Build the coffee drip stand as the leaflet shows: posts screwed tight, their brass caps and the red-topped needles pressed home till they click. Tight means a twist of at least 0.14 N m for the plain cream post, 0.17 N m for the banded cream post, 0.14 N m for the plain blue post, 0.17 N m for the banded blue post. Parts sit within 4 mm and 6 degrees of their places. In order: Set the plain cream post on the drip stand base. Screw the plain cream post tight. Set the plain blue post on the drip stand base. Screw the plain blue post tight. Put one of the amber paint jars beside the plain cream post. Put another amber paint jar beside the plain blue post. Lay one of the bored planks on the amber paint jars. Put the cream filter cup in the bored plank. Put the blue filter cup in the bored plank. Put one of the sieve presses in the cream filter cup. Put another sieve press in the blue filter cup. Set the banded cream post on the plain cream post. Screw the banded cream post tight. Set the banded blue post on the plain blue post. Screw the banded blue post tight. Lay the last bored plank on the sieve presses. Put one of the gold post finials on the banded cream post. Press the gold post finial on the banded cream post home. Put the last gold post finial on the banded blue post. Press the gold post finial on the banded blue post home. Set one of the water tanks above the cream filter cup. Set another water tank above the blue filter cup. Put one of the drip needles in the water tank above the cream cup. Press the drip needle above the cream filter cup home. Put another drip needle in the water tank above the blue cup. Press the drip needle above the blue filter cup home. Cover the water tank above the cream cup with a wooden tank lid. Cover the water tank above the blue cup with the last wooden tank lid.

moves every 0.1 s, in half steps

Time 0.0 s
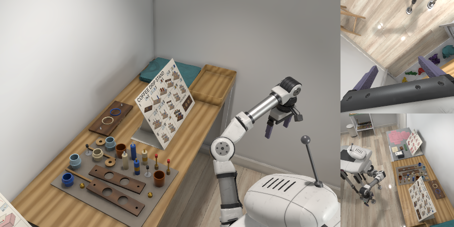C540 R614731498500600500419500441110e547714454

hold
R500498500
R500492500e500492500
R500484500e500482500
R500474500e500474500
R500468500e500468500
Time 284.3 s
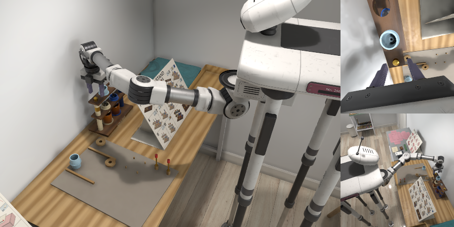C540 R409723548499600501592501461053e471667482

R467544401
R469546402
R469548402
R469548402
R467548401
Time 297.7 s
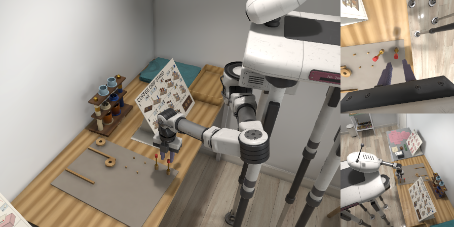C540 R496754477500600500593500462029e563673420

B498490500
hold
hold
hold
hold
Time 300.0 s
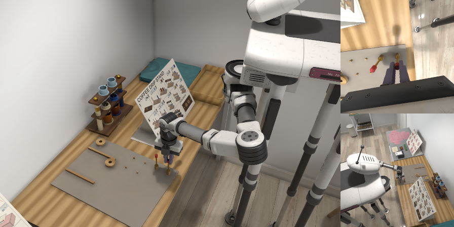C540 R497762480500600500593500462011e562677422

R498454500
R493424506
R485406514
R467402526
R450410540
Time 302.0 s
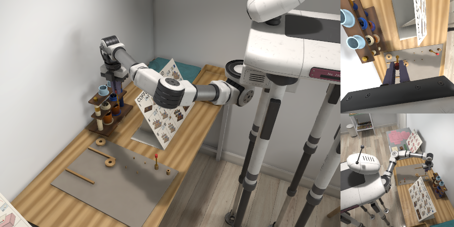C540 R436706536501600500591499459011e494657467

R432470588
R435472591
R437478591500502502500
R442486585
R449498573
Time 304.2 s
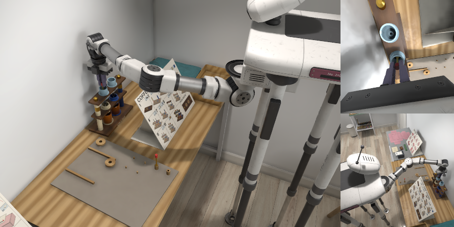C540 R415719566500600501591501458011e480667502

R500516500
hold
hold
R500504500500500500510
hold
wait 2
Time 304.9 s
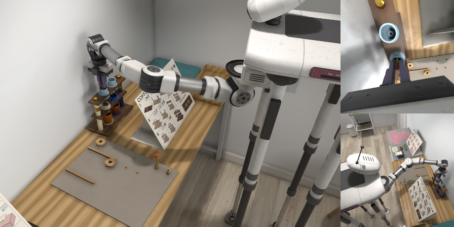C540 R415721566499600501591501458013e479668501

hold
hold
R500496500
R500484500
R500472500498500499500
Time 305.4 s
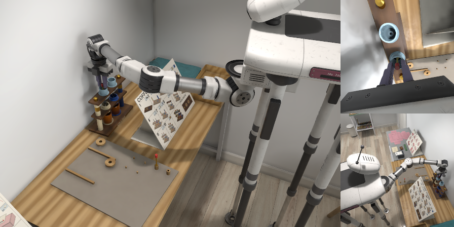C540 R415721566500600501591501458021e480668501

R500468500
R500474500
R500486500
hold
hold
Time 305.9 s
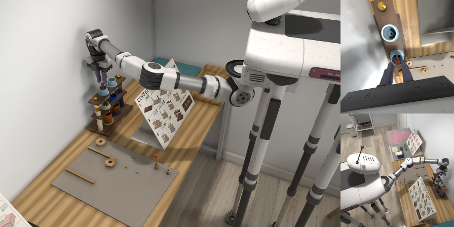C540 R415715566500600500591500458021e480665503

R500500500500500500478
hold
hold
hold
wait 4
R500504500
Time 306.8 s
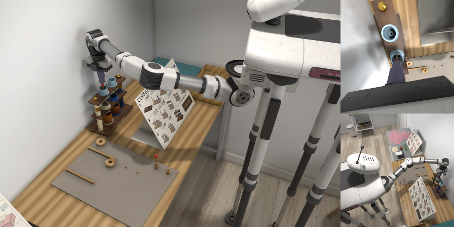C540 R415715566500600500591500458000e480665503

R500512500
R500520500
R500522500
R500526500
R498532500
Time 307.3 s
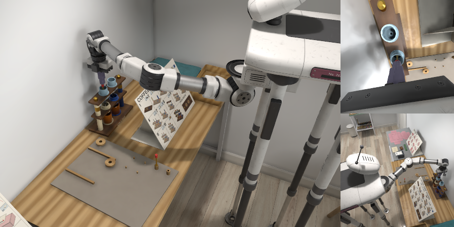C540 R415717566499600500591501458000e480666502

R498534500
hold
hold
R498512500
R501492496500500498510
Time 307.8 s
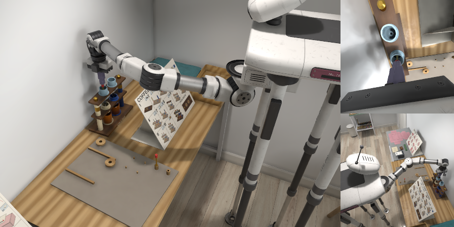C540 R415717566500600500591500458000e480666503

R510478481500500498507
R525470459500500500500
R543482430
R553502410500498500500
R559516400500498500508
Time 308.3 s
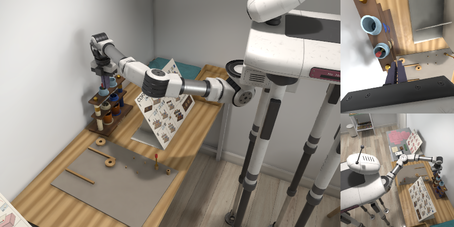C540 R424714551499600500591500459004e484663487

R565522399500498498500
R567526400500498498500
R568530402500496498510
R571532406
R573534409
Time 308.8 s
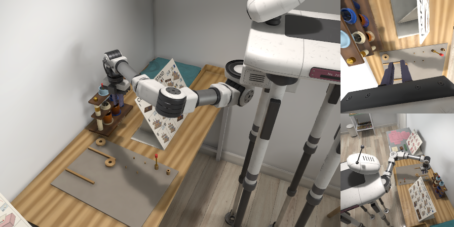C540 R441721527500600500592500461018e498663459

R576536413501498498500
R577538415502498500506
R579542416500498500500
R580542420500498498500
R583544423500498498500
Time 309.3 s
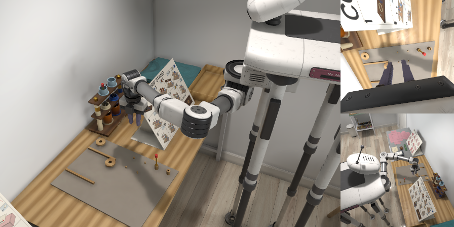C540 R461731505500600500593500462024e518666438

R583546425500498498505
R584552429
R579558435500498500500
R566568446500498500500
R550572458
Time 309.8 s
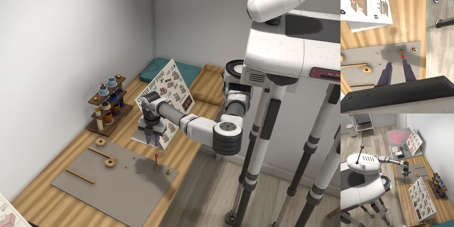C540 R480746489500600500593501464029e542672426

R529560475
R512540491
R501518498
R500506500
hold
R500500500
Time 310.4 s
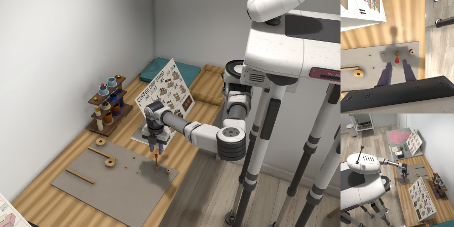C540 R483753487500600500593500464029e546676424

hold
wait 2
R500520500500498500500
R498540500
R498544500500498500500
R500532498
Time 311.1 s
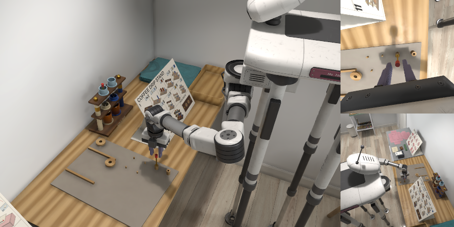C540 R483759487500600500594500465029e545679424

R500518498
hold
hold
R500498502500500500471
hold
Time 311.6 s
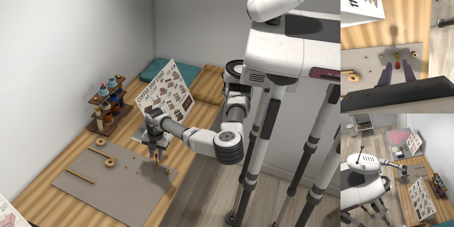C540 R483762487500600500594500465029e544680424

hold
hold
hold
hold
hold
hold
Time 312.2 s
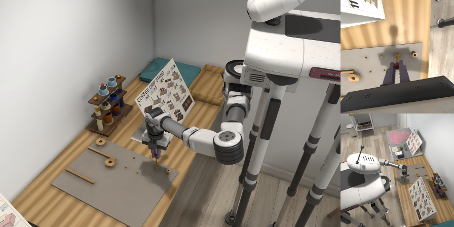C540 R483761487500600500594500465011e544680424

R500478498
R496452501
R483426514
R466414528
R445416546
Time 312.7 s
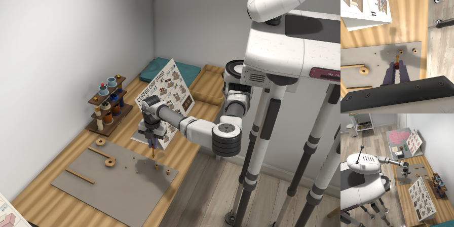C540 R478746491500600500594500465011e542673426

R431426557
R423436567
R422442571
R423446575
R425448577
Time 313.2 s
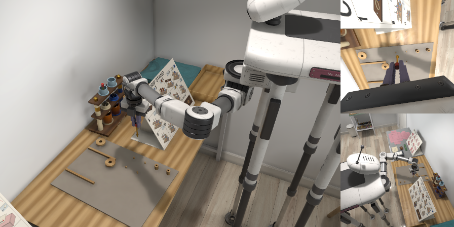C540 R459730508500600500594500465011e520666437

R429448582
R433450585
R438450588
R441452592
R444452595
